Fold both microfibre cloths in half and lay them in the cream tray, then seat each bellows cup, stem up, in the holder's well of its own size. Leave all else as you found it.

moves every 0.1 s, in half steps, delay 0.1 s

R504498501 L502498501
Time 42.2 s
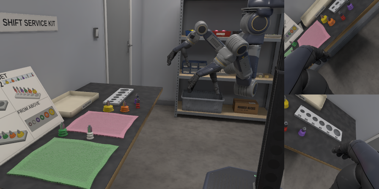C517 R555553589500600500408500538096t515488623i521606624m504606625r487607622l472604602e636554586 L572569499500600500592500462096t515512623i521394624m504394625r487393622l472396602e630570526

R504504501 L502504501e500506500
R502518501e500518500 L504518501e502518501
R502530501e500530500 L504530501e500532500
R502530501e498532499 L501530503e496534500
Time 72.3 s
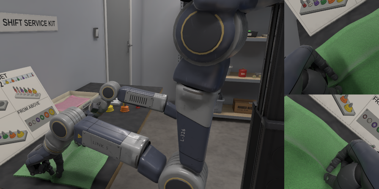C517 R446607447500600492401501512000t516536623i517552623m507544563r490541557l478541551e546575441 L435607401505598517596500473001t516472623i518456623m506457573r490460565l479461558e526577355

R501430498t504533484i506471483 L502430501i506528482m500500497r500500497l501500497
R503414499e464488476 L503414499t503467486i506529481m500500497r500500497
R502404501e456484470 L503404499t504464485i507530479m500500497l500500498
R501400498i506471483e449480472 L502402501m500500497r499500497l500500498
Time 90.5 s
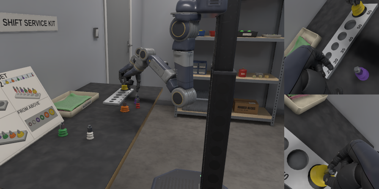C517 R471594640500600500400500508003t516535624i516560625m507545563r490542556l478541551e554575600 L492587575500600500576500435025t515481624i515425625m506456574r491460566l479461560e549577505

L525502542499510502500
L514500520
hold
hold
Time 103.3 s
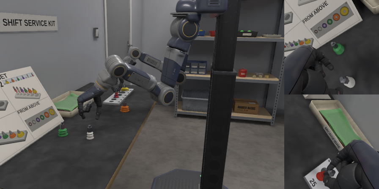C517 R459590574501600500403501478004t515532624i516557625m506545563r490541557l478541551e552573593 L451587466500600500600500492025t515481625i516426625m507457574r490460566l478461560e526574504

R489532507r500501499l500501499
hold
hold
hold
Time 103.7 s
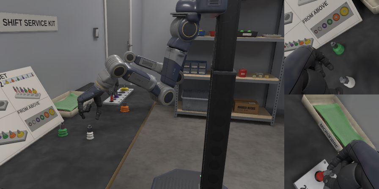C517 R457594575500600500402500478004t515532624i516557625m506545563r490542556l478542551e552573594 L451587466500600500600500492025t515481625i516426625m507457574r490460566l478461560e526574504

R502500501
R499504502
R499512502
R499520502
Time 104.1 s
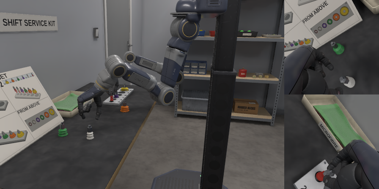C517 R456595575500600500402500478004t515532624i516557625m506545563r490542556l478542551e552573594 L451587466500600500600500492025t515481625i516426625m507457574r490460566l478461560e526574504

R500522500
R502518501
Rt502512496r500501500
hold
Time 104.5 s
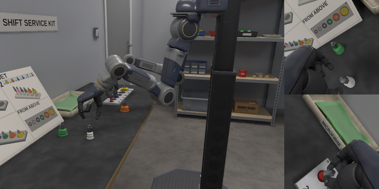C517 R456599575500600500402500478004t515532624i516557625m506545563r490542556l478542551e553574595 L451587466500600500600500492025t515481625i516426625m507457574r490460566l478461560e526574504

hold
hold
Rt501506498i501494498 L497514501t500494500i500503501
R502498501t500500501i500500501 L495532502
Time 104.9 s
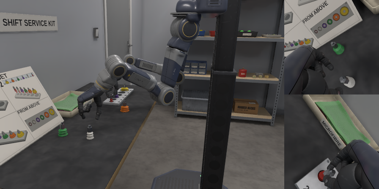C517 R456599575500600500402500478004t515532623i516557625m506545563r490543556l478542551e553574595 L450588465500600500600500493023t515480625i516427625m507457574r490460566l478461560e527574504

Rt500499500i500502500 L497544503t500494499i500504500
R502494501t500498500i500503500 L497546503t500495500i500506500
R502476501t500497499i499503499 L499542502t500496500
R502452505t500492500i499510500m500500502r500499502l500499501 L502532501t500496500i500505500
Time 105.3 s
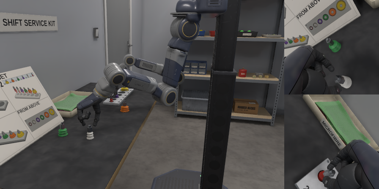C517 R456598575500600500402500478008t515530624i516560625m506545563r490543556l478542551e553573594 L449597466501600500600499492014t515473624i516432626m507457574r490460566l478461560e530575505

R510440519500502500500t500489500i499513500m500501504r500500504l501497503 L502514501t500495500i500506500
R518440537500506500500t500493500m500499504r500499504l500499504 Li500506500
R529460564500508500500t500496500m500498507r500497504l500499503 L503498503t500496500i500506500
R539480590500510500500t500499501i500502500m500498507r500498504l501499505 Lt500498499i500504499
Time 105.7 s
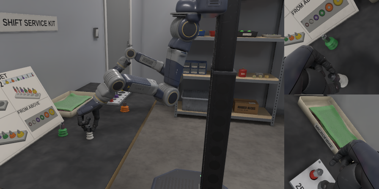C517 R458586580499600500402499481024t515520624i515573625m507545567r490542560l478540554e552573595 L449600466500600500600500492007t515469625i516438626m507457574r490460566l478461560e531575505

R544490598500512500500r500498503e526510521 Lt500492497i501508497m500500499r500500499l501499498
R544490598500512500500m500500503r500500502l501500504e525508518 Lt501487496i502512496m500500497r500500497
R544490598501510498500r500500502l500500502e521506519 Lt501485495i502513495l501500497
R544492598501510498500e517504517 Lm500500497r500500497l501500497
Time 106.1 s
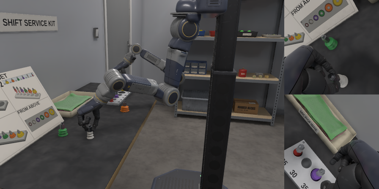C517 R467584601499600500401499489024t515519625i515574625m507543574r490540564l479539559e557575599 L449600466500600500600500492005t515468624i516440625m507456572r490460564l479460558e532575505

R544492598500512500500r500500502e512504513 Li502513496m500500497r500500497
R544490598500512500500 L502494501i502513496m500500497r500500497l500500498
R545490596500512500500 L502472501m500500497r500500497l500500498
R543490595500512500500 L502446501
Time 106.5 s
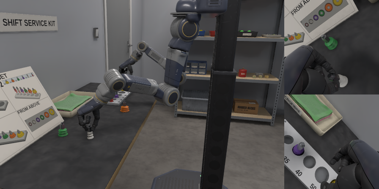C517 R476582623500600500400500498024t515519625i515574625m507543574r490540566l479539560e559576602 L449600466500600500600500492003t515466623i516441625m507456568r490460561l479461555e531575505

R544492598501512498500 L502420505m500500497r500499497l500499498
R542490597500512500500 L503408516500502500500e458486499
R541490595500510500500 L506430552500508500500t502488497m500500497l500499498e479494509
R541492588500510500500 L509462585500512500500m500499498r499499499
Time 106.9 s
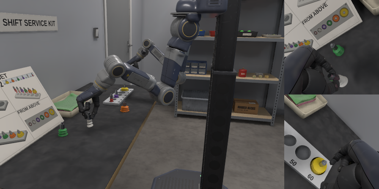C517 R485580644500600500400500507024t515519625i515574625m507543574r490540566l479539560e554575604 L449583469500600500600500491003t515466623i516441625m507456565r491459558l479460553e525573505

R533494570500508500500 L512486603500514500500
R524496550501506498500 L511494607502514501500
R513496526503504499500 L512500605502514501500t502488496m500500499r500498499l500499499
L512500605500514500500
